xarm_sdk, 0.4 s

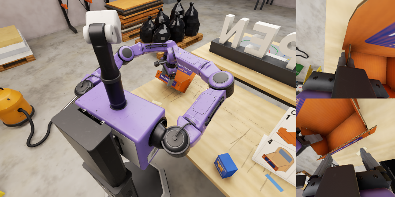R 509 51 144, 5 23 -97, -58 -78 -21, 90. L 621 130 75, -20 4 -98, -18 -98 0, 7. Base. Camera -208 -353 790, 55 44 -71, 58 -81 -5
right.set_servo_cartesian([508.9, 51.2, 143.8, -167.5, 5.6, -35.3])
right.set_gripper_position(813)
left.set_servo_cartesian([621.4, 129.9, 75.1, -179.8, 11.7, -10.6])
left.set_gripper_position(59)
base.move(0.0, 0.0, 0.0)

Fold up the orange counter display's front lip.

right.set_servo_cartesian([525.6, 47.4, 126.4, -168.1, 5.5, -35.4])
right.set_gripper_position(814)
left.set_servo_cartesian([620.6, 129.3, 76.5, -180.2, 12.0, -10.8])
left.set_gripper_position(0)
